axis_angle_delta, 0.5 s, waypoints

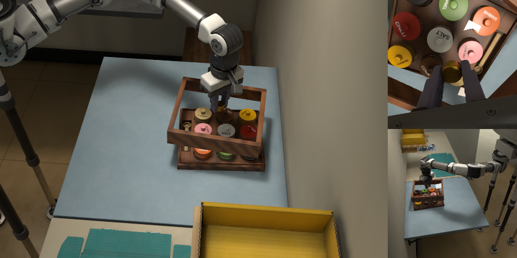R 807 -125 151, -1 -1 -100, -88 -48 1, 25. Base. Camera 624 -968 1026, 9 65 -75, 99 -11 2

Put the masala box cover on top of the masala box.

position: 1.6 -0.7 -4.6; rotation: 0.02 -0.07 1.00 9.0; gripper: 1.5
base: 0.0 0.0 0.0
